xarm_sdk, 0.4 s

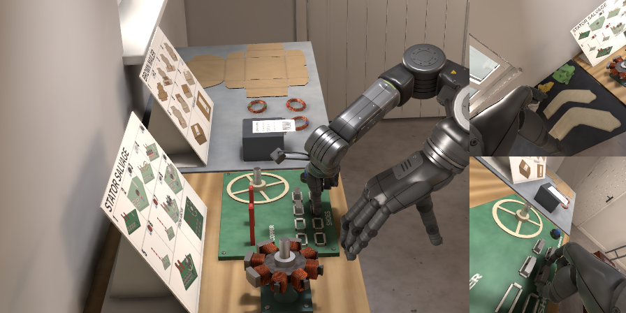R 561 -371 35, 0 1 -100, -3 -100 -1, 25, tips 15 19 124, 15 74 125, 7 45 63, -10 43 56, -22 42 51. L 528 282 360, -1 0 -100, -100 0 1, 96, tips 15 12 123, 21 -106 124, 4 -106 125, -13 -107 122, -28 -104 102. Base. Camera 723 1145 939, 1 -89 -45, -100 1 -5
right.set_servo_cartesian([561.2, -370.6, 35.3, -179.7, 0.1, -1.9])
right.set_gripper_position(221)
right.move_thumb(14.6, 19.3, 124.2)
right.move_index(14.6, 74.0, 125.3)
right.move_middle(6.8, 44.7, 62.9)
right.move_ring(-10.0, 42.6, 55.8)
right.move_little(-21.7, 41.6, 50.7)
left.set_servo_cartesian([527.7, 282.2, 359.9, 179.7, 0.1, -90.0])
left.set_gripper_position(850)
left.move_thumb(15.1, 12.0, 123.1)
left.move_index(21.1, -105.7, 124.2)
left.move_middle(4.0, -106.2, 125.3)
left.move_ring(-12.5, -106.9, 121.5)
left.move_little(-28.1, -104.4, 102.2)
base.move(0.0, 0.0, 0.0)

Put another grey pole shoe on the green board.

right.set_servo_cartesian([564.9, -359.4, 64.2, -179.6, 0.1, 1.6])
right.set_gripper_position(227)
right.move_thumb(14.7, 18.8, 124.2)
right.move_index(14.6, 75.2, 125.3)
right.move_middle(6.3, 43.7, 70.3)
right.move_ring(-9.9, 40.3, 61.8)
right.move_little(-21.8, 39.5, 55.9)
left.set_servo_cartesian([527.5, 282.1, 360.1, 179.7, 0.0, -90.0])
base.move(-0.1, 0.0, 0.0)
